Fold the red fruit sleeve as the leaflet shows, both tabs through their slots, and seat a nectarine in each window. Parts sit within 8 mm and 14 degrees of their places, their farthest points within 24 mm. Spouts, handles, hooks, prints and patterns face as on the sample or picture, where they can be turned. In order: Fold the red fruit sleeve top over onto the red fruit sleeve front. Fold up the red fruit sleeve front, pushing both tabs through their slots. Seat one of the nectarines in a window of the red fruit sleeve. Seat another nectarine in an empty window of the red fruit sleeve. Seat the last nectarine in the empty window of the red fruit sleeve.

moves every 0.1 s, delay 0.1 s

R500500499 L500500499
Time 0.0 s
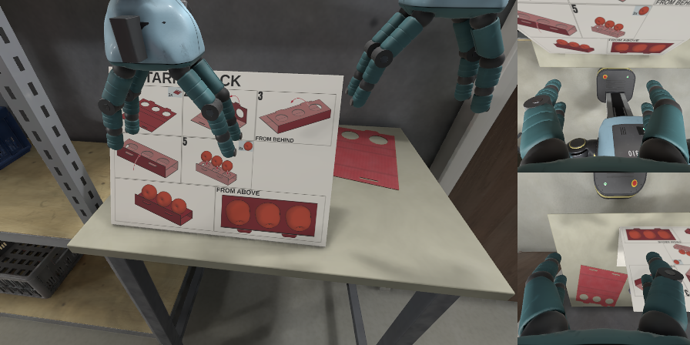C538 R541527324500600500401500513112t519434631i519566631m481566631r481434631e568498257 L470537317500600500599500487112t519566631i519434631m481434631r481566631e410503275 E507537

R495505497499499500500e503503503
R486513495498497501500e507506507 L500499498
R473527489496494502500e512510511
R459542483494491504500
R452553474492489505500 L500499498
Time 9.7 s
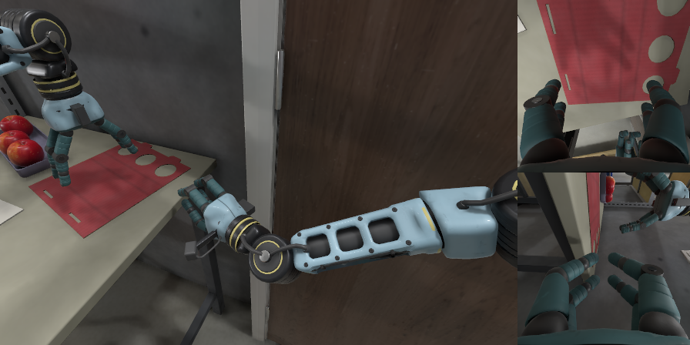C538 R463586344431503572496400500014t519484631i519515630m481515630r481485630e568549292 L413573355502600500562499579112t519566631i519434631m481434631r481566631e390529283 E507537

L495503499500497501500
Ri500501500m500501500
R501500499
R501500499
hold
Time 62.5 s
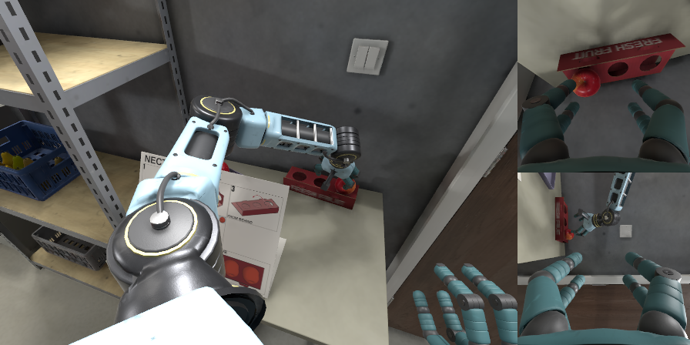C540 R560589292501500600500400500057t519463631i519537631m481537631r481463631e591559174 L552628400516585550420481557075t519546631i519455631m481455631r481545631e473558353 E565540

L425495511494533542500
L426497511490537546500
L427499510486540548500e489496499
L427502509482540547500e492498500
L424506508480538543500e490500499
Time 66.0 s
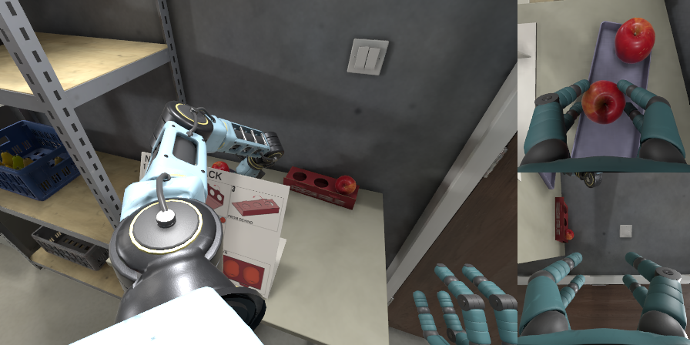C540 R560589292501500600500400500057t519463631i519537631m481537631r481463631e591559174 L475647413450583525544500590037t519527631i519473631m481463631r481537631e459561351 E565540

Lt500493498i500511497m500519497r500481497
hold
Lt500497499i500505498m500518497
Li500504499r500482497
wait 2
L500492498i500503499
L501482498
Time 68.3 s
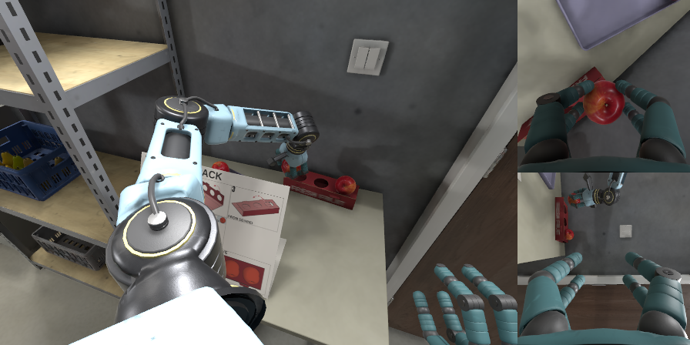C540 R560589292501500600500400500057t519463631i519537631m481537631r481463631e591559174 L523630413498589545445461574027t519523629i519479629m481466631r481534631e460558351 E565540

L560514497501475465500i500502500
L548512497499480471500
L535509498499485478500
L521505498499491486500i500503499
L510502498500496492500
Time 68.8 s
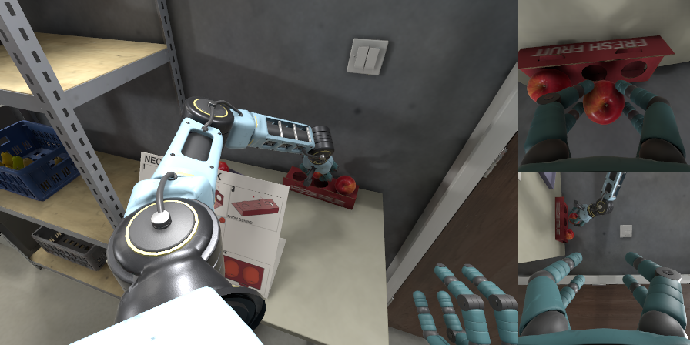C540 R560589292501500600500400500057t519463631i519537631m481537631r481463631e591559174 L545635412522583551412494548027t519523629i519479629m481466631r481534631e470560353 E565540

L503500498
hold
hold
hold
L499508498
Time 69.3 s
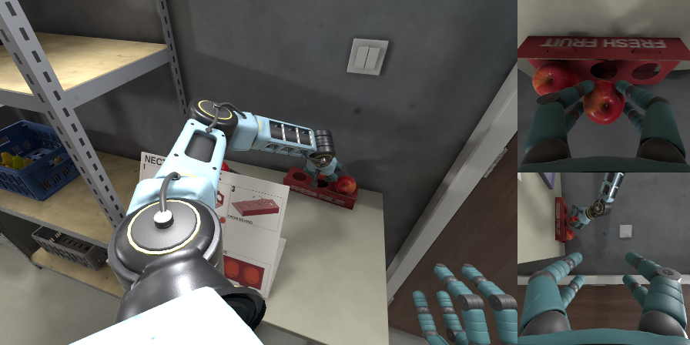C540 R560589292501500600500400500057t519463631i519537631m481537631r481463631e591559174 L548636412526582551411500545027t519523629i519479629m481466631r481534631e471560353 E565540

L499517498i500502500
L499521498
L499520498
L499514498m500518496
L499510498m500513498r500487498
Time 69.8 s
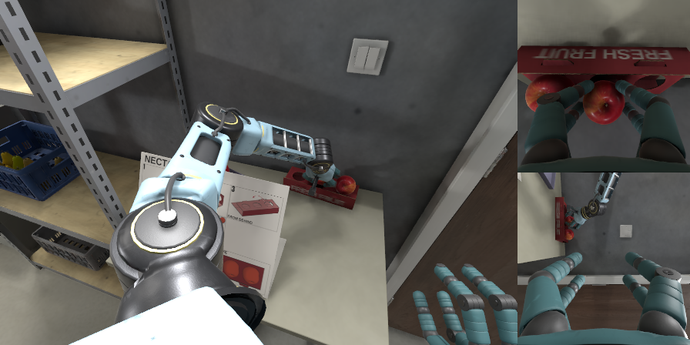C540 R560589292501500600500400500057t519463631i519537631m481537631r481463631e591559174 L548643412526582551411500545027t519523629i519479630m481466631r481534631e473562352 E565540

Lt500499500i500501500m500504500r500495500
Lt500501500i500499500m500499500r500501500
Lt500503500i500497500m500497500r500503500
Lt500506500i500495500m500495500r500505500
Lt500516501i500481501m500489500r500511500
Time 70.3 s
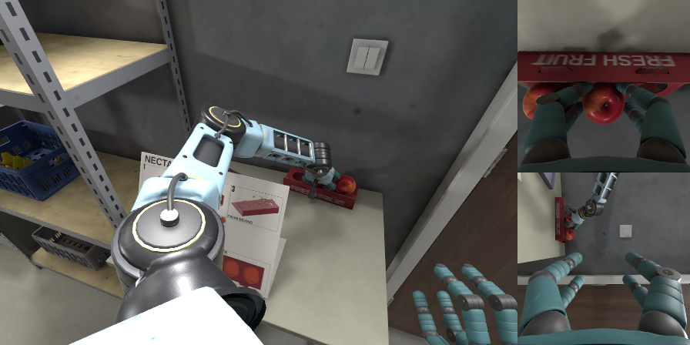C540 R560589292501500600500400500057t519463631i519537631m481537631r481463631e591559174 L548645412526582551411500545031t519525630i519477630m481462631r481537631e474563353 E565540

Lt500514501i500478500m500490499r500508500
Li500484501m500496500r500502500
Li500495500r500496499
Lr500496500
L500499499i500502500m500498500
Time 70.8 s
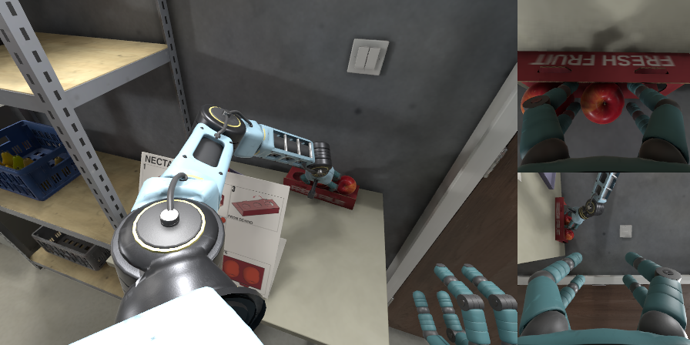C540 R560589292501500600500400500057t519463631i519537631m481537631r481463631e591559174 L548645412526582551411500545065t519539631i519458631m481457631r481542631e474563352 E565540

hold
hold
L498491496
L497481492m500497499
L495465489
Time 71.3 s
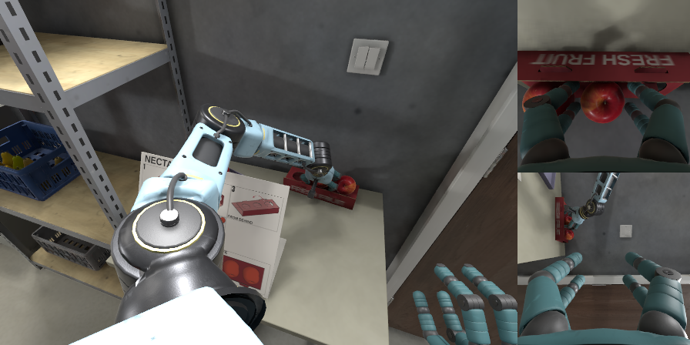C540 R560589292501500600500400500057t519463631i519537631m481537631r481463631e591559174 L548644412526582551411500545064t519540631i519460631m481457631r481540631e474563352 E565540

L493454488501501501500t500506500i500495500m500493499r500505500
L487458490502504504500m500498500
L480469493503509509500i500495500m500500501r500505500
L468481500504515516500
L456488506505521523500m500502500
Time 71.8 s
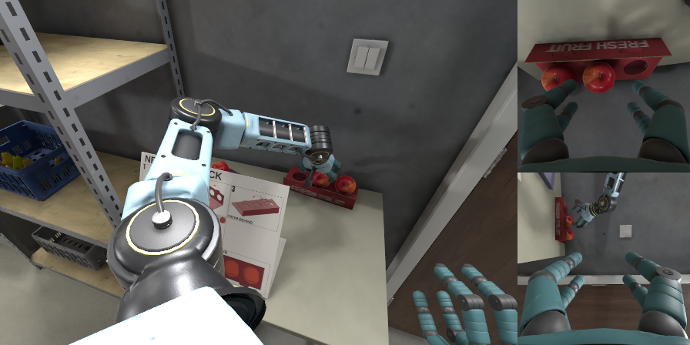C540 R560589292501500600500400500057t519463631i519537631m481537631r481463631e591559174 L543630409524582552414494550074t519545631i519455631m481453631r481545631e464559352 E565540

L444491512506526528500
L437493515506531532500m500501500
L432495517505536537500
L431496517503541541500
L433498516501545545500
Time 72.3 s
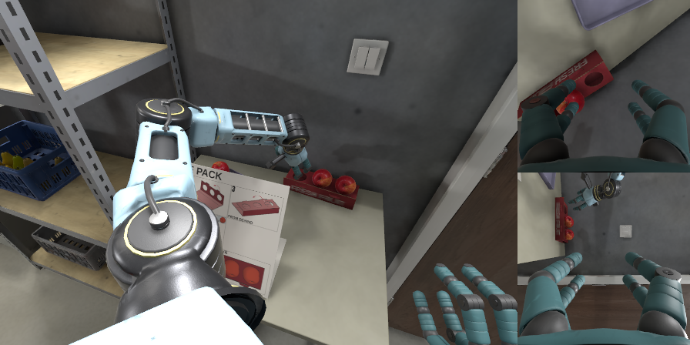C540 R560589292501500600500400500057t519463631i519537631m481537631r481463631e591559174 L520627415510585552450459577075t519545631i519455631m481454631r481545631e452558349 E565540

L435499515499547547500
L435502515496547547500
L432505515494546546500e488502494
L430507515492543542500e487504492
L429509515490539538500e487504492
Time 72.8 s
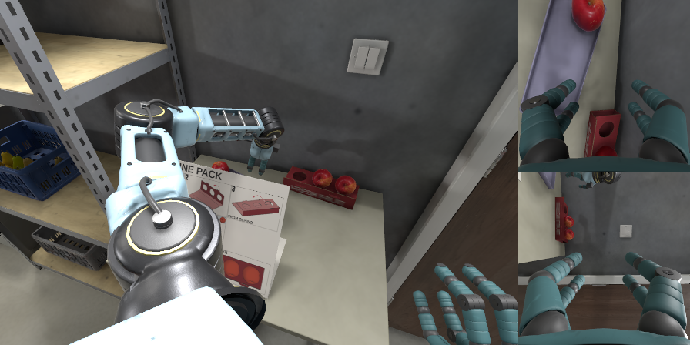C540 R560589292501500600500400500057t519463631i519537631m481537631r481463631e591559174 L492627422487586550534457583075t519545631i519454631m481454631r481546631e444558347 E565540

L433510514490534534500
L440510512490530530500
L452508509491524524500
L465505506493518518500
L479502503495511511500
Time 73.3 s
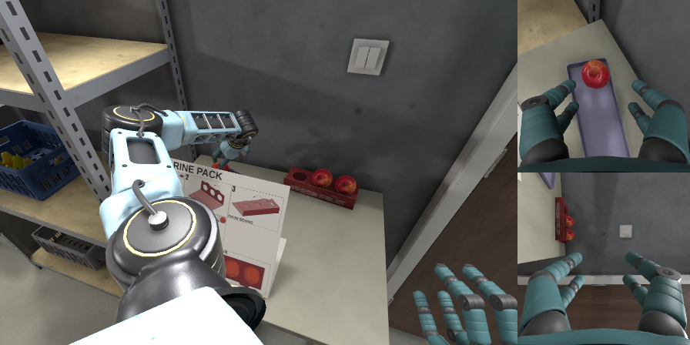C540 R560589292501500600500400500057t519463631i519537631m481537631r481463631e592559174 L468632427472584547579492561075t519545631i519454631m481454631r481546631e440559344 E565540

L490500501498506506500
hold
hold
hold
L494513505
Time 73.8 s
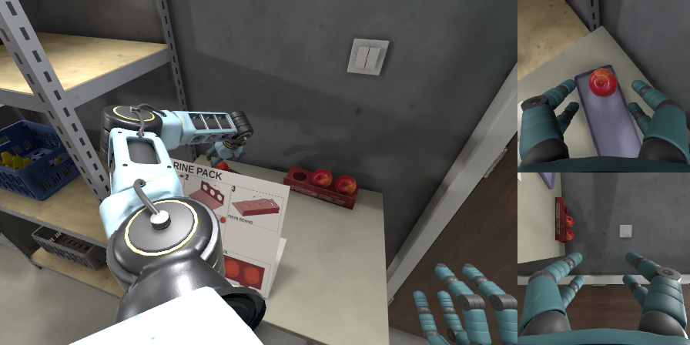C540 R560589292501500600500400500057t519463631i519537631m481537631r481463631e592559174 L464632428469583547584500555075t519545631i519454631m481454631r481546631e440558344 E565540

L488527512499499500500
L485535517
L486534518500500500500
L488527515
L491518510
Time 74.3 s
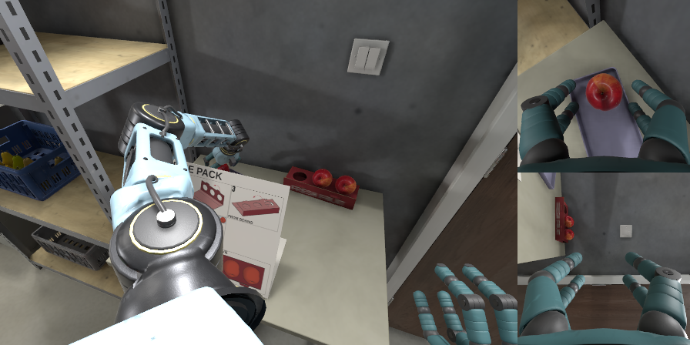C540 R560589292501500600500400500057t519463631i519537631m481537631r481463631e592559174 L460643433469583546583501556075t519545631i519454631m481454631r481546631e447560347 E565540

L494510505
hold
hold
Lt500493500i500506500m500506500r500495500
Lt500487500i500512500m500512500r500488500
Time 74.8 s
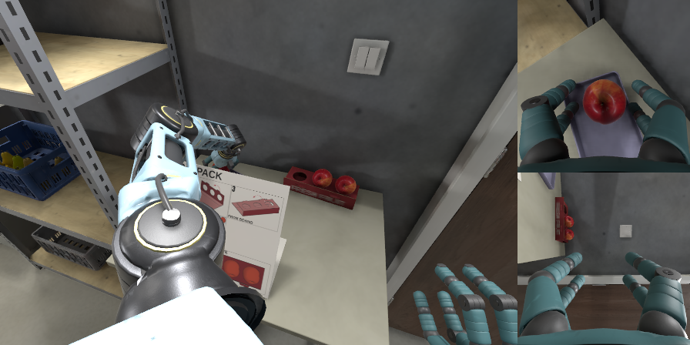C540 R560589292501500600500400500057t519463631i519537631m481537631r481463631e592559174 L458647436469583546583500555074t519545631i519455631m481454631r481545631e452561349 E565540

Lt500487500i500512500
Lt500488500i500512500m500512500r500489500
Lt500488501i500512500m500499500r500503500
Lt500496500i500508500m500501499r500500499
Li500503499m500506499r500494499
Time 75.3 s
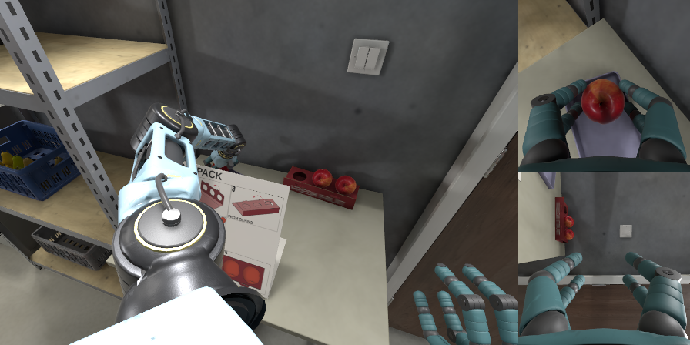C540 R560589292501500600500400500057t519463631i519537631m481537631r481463631e592559174 L458647436469583546583500555039t519526631i519471631m481462631r481539632e452561349 E565540

Lt500499498i500506498m500513498r500486498
Lt500494497i500512496m500518497r500481497
Lt500493498i500511497r500481497
Lt500496499
Lr500481497
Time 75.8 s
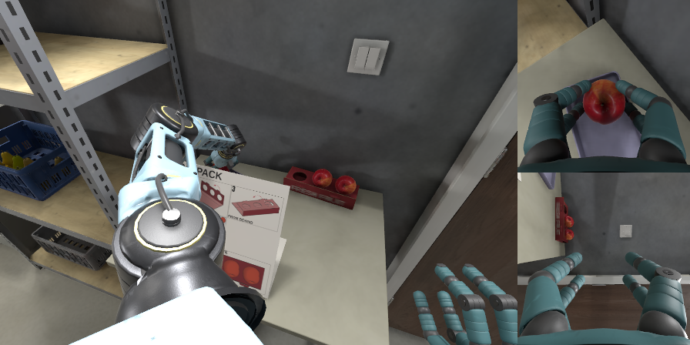C540 R560589292501500600500400500057t519463631i519537631m481537631r481463631e592559174 L458647436469583546583500555030t519523629i519476629m481467631r481537631e452561349 E565540

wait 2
L500491498
L501481498
L502465496
L505454494501499499500
L510457492502496496500
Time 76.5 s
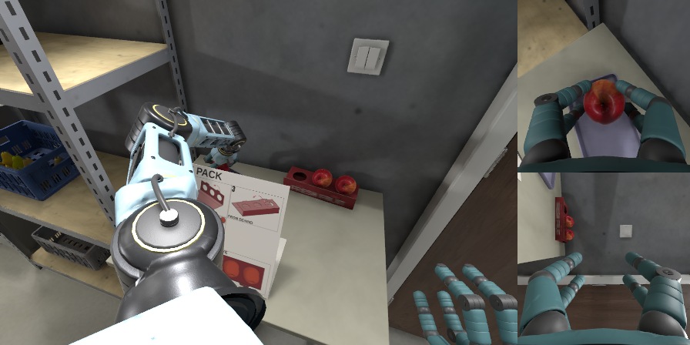C540 R560589292501500600500400500057t519463631i519537631m481537631r481463631e591559174 L459643436469583546583500555030t519523629i519477629m481467631r481537631e449560348 E565540

L517468492504491491500
L528479491507484485500
L539486491509478479500
L548490490510473474500
L554491489510469470500
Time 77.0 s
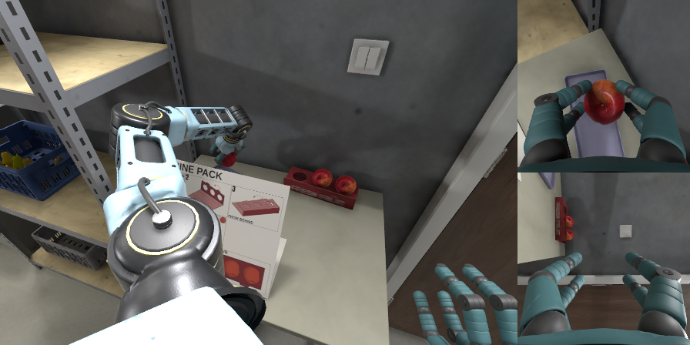C540 R560589292501500600500400500057t519463631i519537631m481537631r481463631e592559174 L467631433474584547573485567030t519523629i519477629m481467631r481537631e443558346 E565540

L557493488510464465500
L557495488509459460500
L556497488508455456500
L554499489505453453500
L555502488502452453500
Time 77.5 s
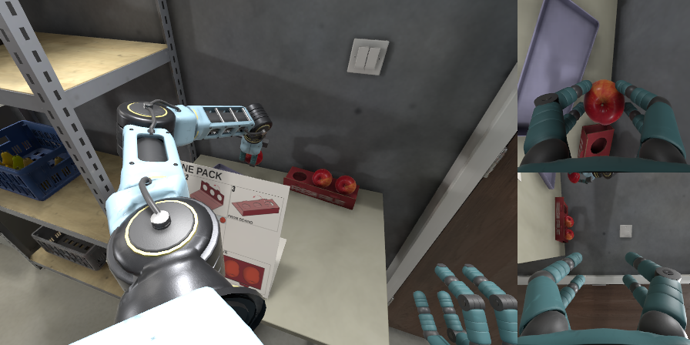C540 R560589292501500600500400500057t519463631i519537631m481537631r481463631e591559174 L490629429491586550516451586030t519523629i519477629m481467631r481537631e445558347 E565540

L557505487499453454500
L560508487497457457500
L561511487496462461500
L557512488495466465500
L551512488494471469500
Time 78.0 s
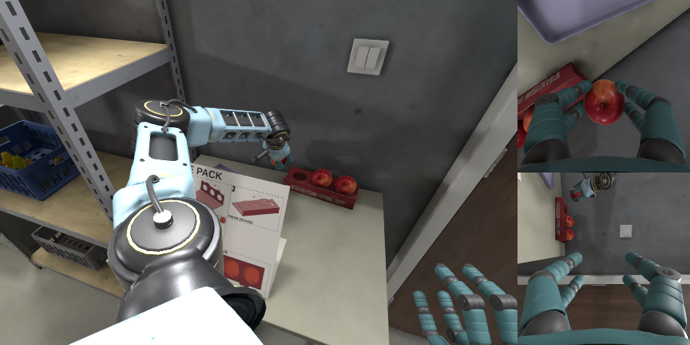C540 R560589292501500600500400500057t519463631i519537631m481537631r481463631e591559174 L514631425513585552437467570030t519523629i519477629m481467631r481537631e452559349 E565540

L540510490494476474500e522501506
L528507492495482480500e516499505
L516503495497489487500
Li500507499
L502499498499498498500
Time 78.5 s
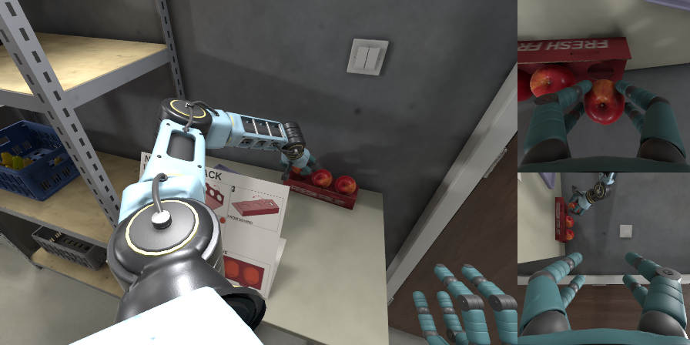C540 R560589292501500600500400500057t519463631i519537631m481537631r481463631e591559174 L530636421525582551411498546030t519523629i519477629m481467631r481537631e460559351 E565540

hold
hold
hold
L499508498
L499516498501500499500
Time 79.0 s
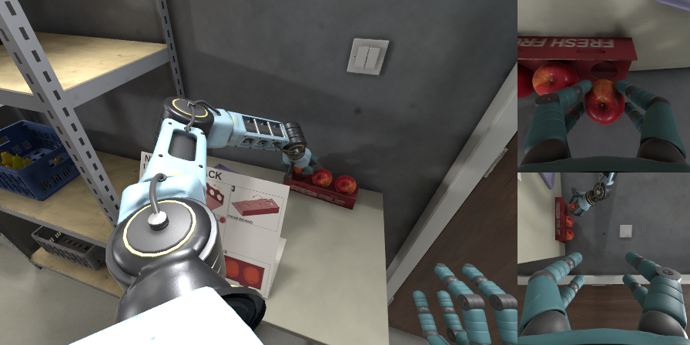C540 R560589292501500600500400500057t519463631i519537631m481537631r481463631e591559174 L531636421525582551410500545030t519523629i519477630m481467631r481537631e460559351 E565540

L499521498
L499519498
L499515498
L499510498t500499500i500505498m500511498r500486498
Li500502500m500504500r500495500
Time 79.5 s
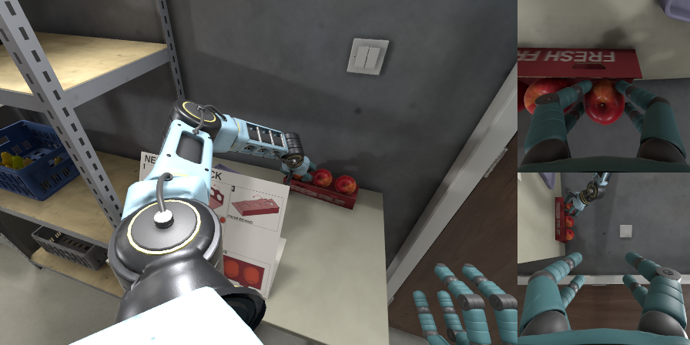C540 R560589292501500600500400500057t519463631i519537631m481537631r481463631e591559174 L531644421526582552410500545030t519523629i519477630m481467631r481537631e463560352 E565540

Lt500501500i500499500m500499500r500501500
Lt500503500i500497500m500497500r500503500
Lt500505500i500495500m500495500r500505500
Lt500515501i500484500m500490500r500510500
Li500486501m500490500r500507500
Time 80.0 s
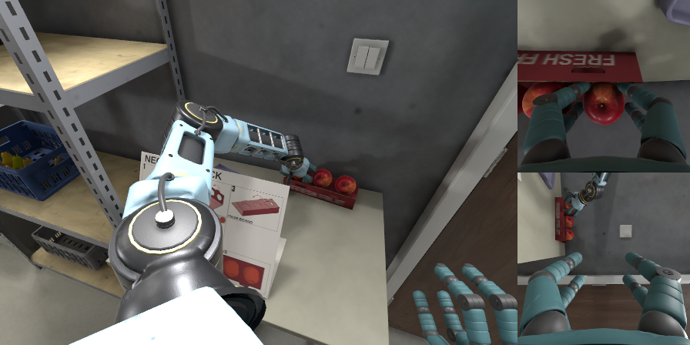C540 R560589292501500600500400500057t519463631i519537631m481537631r481463631e591559174 L530644421526582552410500545038t519527629i519473630m481463631r481541631e463561352 E565540

Lt500510501m500494500r500501500
Lm500499500r500495500
Lr500494500
Lt499501501
hold
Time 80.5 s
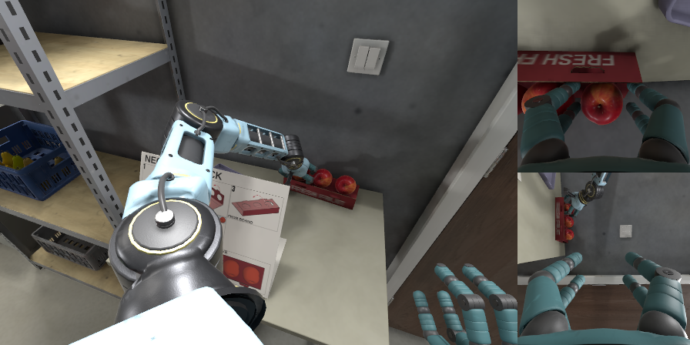C540 R560589292501500600500400500057t519463631i519537631m481537631r481463631e591559174 L530644421526582552410500545062t519539631i519460631m481458631r481542631e463561352 E565540

hold
L498491496
L497481493
L495465489m500501500
L494452487m500502500
L491450487498500501500
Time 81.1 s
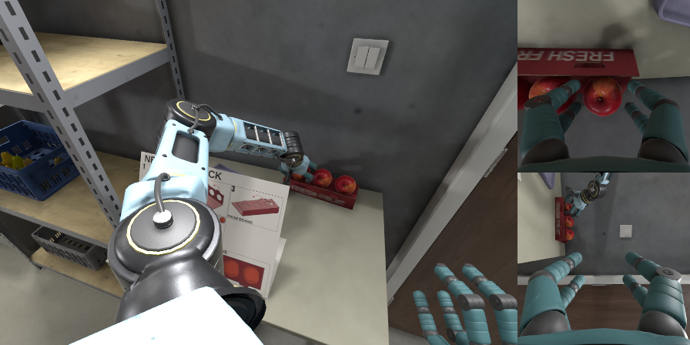C540 R560589292501500600500400500057t519463631i519537631m481537631r481463631e591559174 L530640420526582552410500545063t518540631i519460631m481458631r481540631e459560351 E565540

L489454489497500502500t500507500i500493500m500495500r500506500
L486461491495500503500t500519500i500481500m500483500r500518500
L483466493493500504500t500523500i500475500m500476500r500525500
L481470495491500504500m500480500
L481475495490501504500t500510499
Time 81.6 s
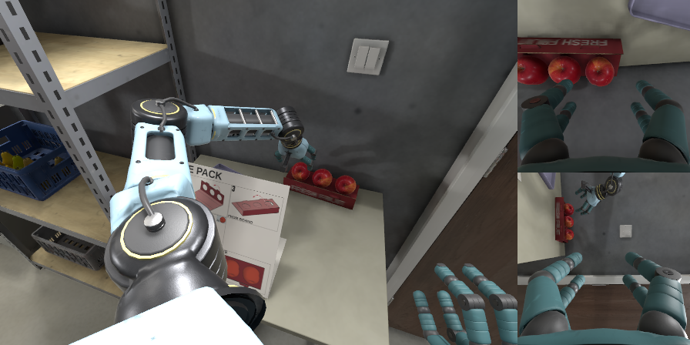C540 R560589292501500600500400500057t519463631i519537631m481537631r481463631e591559174 L525622416524585548410500544094t518556632i519446632m481446632r481554632e450558349 E565540

L484480496491501504500
L488486497493500503500
L492491498496500502500
hold
hold
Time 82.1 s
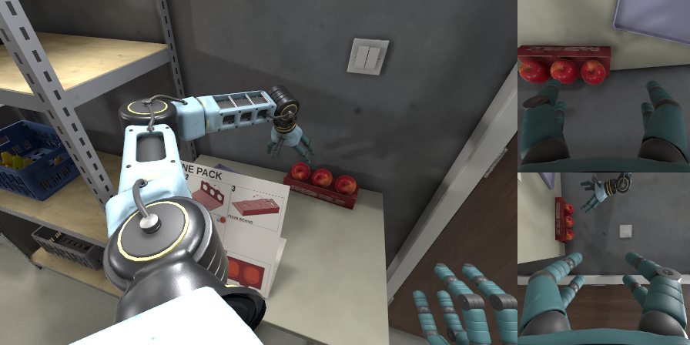C540 R560589292501500600500400500057t519463631i519537631m481537631r481463631e591559174 L519615415520590538411501545112t518566631i519434631m481434631r481566631e447557348 E565540

hold
hold
hold
hold
hold
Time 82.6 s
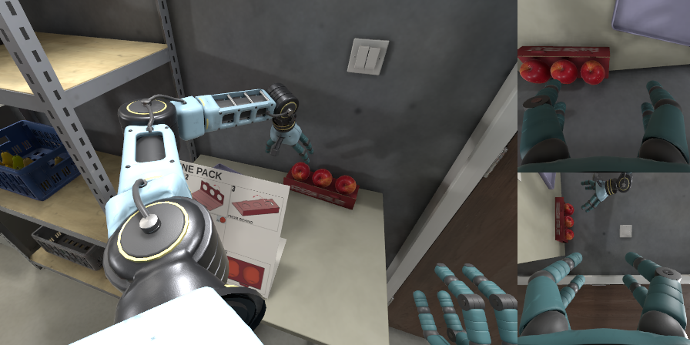C540 R560589292501500600500400500057t519463631i519537631m481537631r481463631e591559174 L519615415519591538411500545112t518566631i519434631m481434631r481566631e447557348 E565540

hold
hold
hold
hold
hold
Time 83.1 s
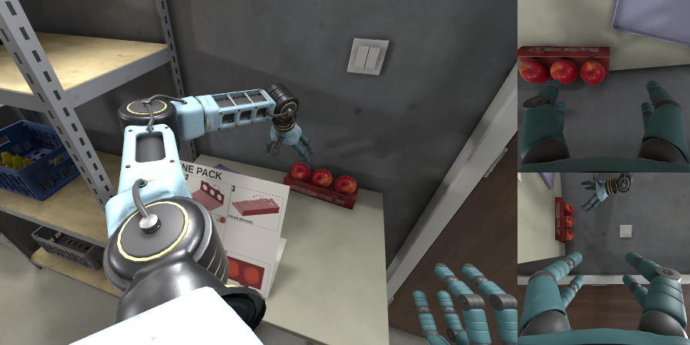C540 R560589292501500600500400500057t519463631i519537631m481537631r481463631e591559174 L519615415519591538411500545112t518566631i519434631m481434631r481566631e447557348 E565540

done
